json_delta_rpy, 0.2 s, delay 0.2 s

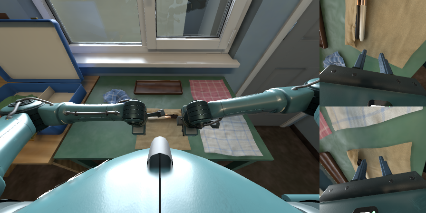R 381 -112 806, 35 0 -94, -94 0 -35, 36. L 388 81 801, 36 2 -93, -93 0 -36, 36. Base. Head 0 50. Camera 107 0 1267, 65 0 -76, 0 -100 0

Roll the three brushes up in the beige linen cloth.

{"right": {"position": {"x": -27.4, "y": 1.3, "z": -6.7}, "rotation": {"roll": 0.0, "pitch": 6.1, "yaw": 0.0}}, "left": {"position": {"x": -27.0, "y": 1.0, "z": -7.6}, "rotation": {"roll": -0.1, "pitch": 5.7, "yaw": -0.1}}}
